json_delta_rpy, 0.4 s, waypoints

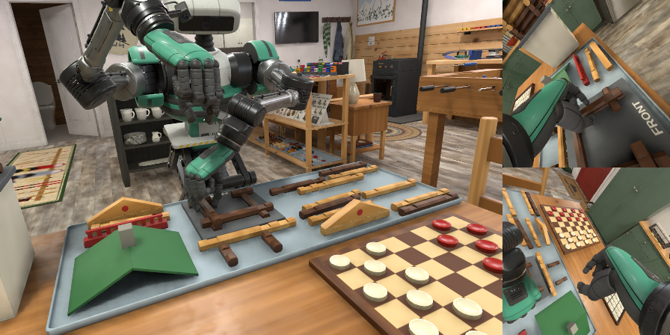R 697 -194 256, 0 0 -100, 82 57 0, 11, tips 15 28 124, 16 64 125, 6 43 74, -10 40 66, -21 39 59. L 573 -172 43, 1 -1 -100, -2 100 -1, 12, tips 15 -28 124, 15 -66 126, 7 -44 69, -10 -41 62, -22 -40 56. Base. Camera 1216 -326 340, -88 36 -32, 40 91 -6

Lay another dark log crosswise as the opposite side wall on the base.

{"right": {"position": {"x": 0.0, "y": 0.0, "z": 0.1}, "grip": 0.13, "thumb": {"thumb_x": -0.3, "thumb_y": -0.1, "thumb_z": 0.5}, "index": {"index_x": -0.3, "index_y": 2.7, "index_z": 0.5}, "middle": {"middle_x": 0.0, "middle_y": 0.8, "middle_z": 0.1}, "ring": {"ring_x": -1.0, "ring_y": 0.0, "ring_z": 0.3}, "little": {"little_x": 0.1, "little_y": -0.1, "little_z": -0.4}}, "left": {"position": {"x": -1.1, "y": 4.6, "z": 15.1}, "rotation": {"roll": -0.1, "pitch": 0.1, "yaw": 1.0}, "grip": 0.12, "thumb": {"thumb_x": 0.1, "thumb_y": 0.2, "thumb_z": 0.0}, "index": {"index_x": -0.1, "index_y": 0.2, "index_z": -0.1}, "middle": {"middle_x": 0.0, "middle_y": 0.1, "middle_z": 5.2}, "ring": {"ring_x": 0.0, "ring_y": 0.4, "ring_z": 3.4}, "little": {"little_x": 1.0, "little_y": 1.0, "little_z": 3.0}}, "base": {"forward": 0.1, "left": -0.1, "turn_left": 0.0}}
